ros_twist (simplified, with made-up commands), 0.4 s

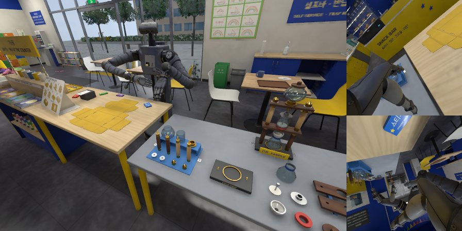R 449 169 1021, 49 84 22, -62 52 -58, 96, tips 15 -12 123, 21 106 124, 4 106 125, -13 107 122, -28 104 102. L 518 355 961, 0 0 -100, -100 0 0, 96, tips 15 12 123, 21 -106 124, 4 -106 125, -13 -107 122, -28 -104 102. Base. Camera 1359 948 1394, -75 -42 -51, -47 88 -4

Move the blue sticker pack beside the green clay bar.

right_twist: {linear: {x: 0.202, y: -0.022, z: -0.140}, angular: {x: -0.40, y: 0.86, z: -0.98}}
right_gripper: {position: 0.096}
right_thumb: {thumb_x: 0.000, thumb_y: 0.000, thumb_z: 0.000}
right_index: {index_x: 0.000, index_y: 0.000, index_z: 0.000}
right_middle: {middle_x: 0.000, middle_y: 0.000, middle_z: 0.000}
right_ring: {ring_x: 0.000, ring_y: 0.000, ring_z: 0.000}
right_little: {little_x: 0.000, little_y: 0.000, little_z: 0.000}
left_twist: {linear: {x: 0.000, y: 0.000, z: 0.000}, angular: {x: 0.00, y: 0.00, z: 0.00}}
left_gripper: {position: 0.096}
left_thumb: {thumb_x: 0.000, thumb_y: 0.000, thumb_z: 0.000}
left_index: {index_x: 0.000, index_y: 0.000, index_z: 0.000}
left_middle: {middle_x: 0.000, middle_y: 0.000, middle_z: 0.000}
left_ring: {ring_x: 0.000, ring_y: 0.000, ring_z: 0.000}
left_little: {little_x: 0.000, little_y: 0.000, little_z: 0.000}
cmd_vel: {linear: {x: 0.000, y: 0.000}, angular: {z: 0.000}}
